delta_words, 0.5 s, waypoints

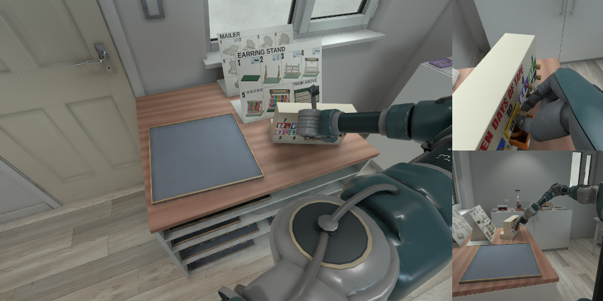R 340 499 557, 3 76 65, 100 0 -4, 0, tips 16 37 124, 16 56 126, 7 45 63, -10 42 56, -22 41 51. Base. Head -50 48. Camera 1420, 0 74 67, 100 0 0

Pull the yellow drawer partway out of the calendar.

R near 10 tipaway 0t503528487i506473486m500500500r500501499l500501500 B500500500
